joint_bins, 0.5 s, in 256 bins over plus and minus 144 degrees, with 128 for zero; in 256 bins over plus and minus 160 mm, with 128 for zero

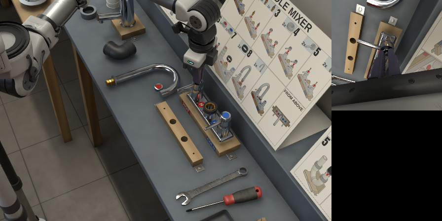R joints -41 99 85 105 80 93 -9, 714 -105 129, 0 1 -100, 83 56 1, 8. Torso joints 608. Base. Camera 214 -896 1108, 29 57 -77, 90 -45 0

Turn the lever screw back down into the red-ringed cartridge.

128 125 126 128 130 130 185 0 128 128 128 128
